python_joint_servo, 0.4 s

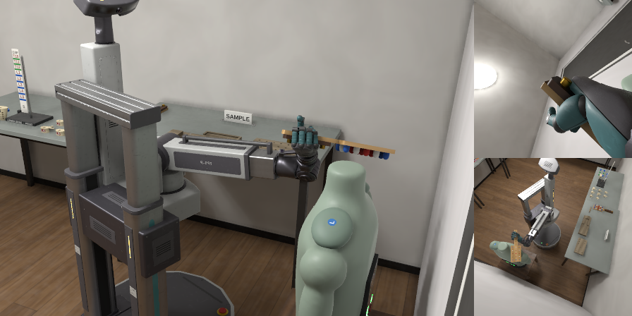R joints 71 95 67 -145 -83 -83, 119 -543 1218, 1 7 100, -88 -48 4, 0, tips 16 46 113, 19 31 74, 5 28 74, -5 29 66, -13 23 78. Torso joints 466. Base. Camera -989 -1329 1673, 67 62 -40, 69 -73 2
arm.servo_j([1.246, 1.662, 0.067, -2.530, -1.442, -1.446])
arm.gripper.move(0.000)
arm.move_thumb(0.016, 0.046, 0.113)
arm.move_index(0.019, 0.031, 0.074)
arm.move_middle(0.005, 0.028, 0.074)
arm.move_ring(-0.005, 0.029, 0.066)
arm.move_little(-0.013, 0.023, 0.078)
torso.move(0.466)
base.move(0.000, 0.000, 0.000)

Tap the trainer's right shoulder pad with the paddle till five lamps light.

arm.servo_j([1.280, 1.599, 0.055, -2.601, -1.410, -1.453])
arm.move_thumb(0.017, 0.049, 0.112)
arm.move_index(0.019, 0.030, 0.074)
arm.move_ring(-0.005, 0.029, 0.061)
arm.move_little(-0.012, 0.023, 0.077)
base.move(0.000, 0.000, 0.001)
